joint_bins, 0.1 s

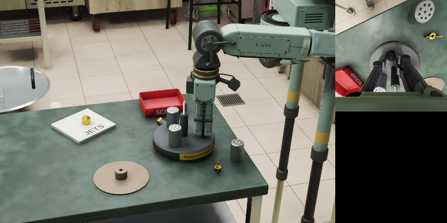R joints -106 112 78 105 65 95 -168, 529 341 58, 0 0 -100, 25 97 0, 21. Torso joints 546. Base. Camera 784 1562 803, -11 -86 -49, -99 13 0

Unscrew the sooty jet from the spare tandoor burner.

128 128 127 128 127 128 128 1 128 128 128 128
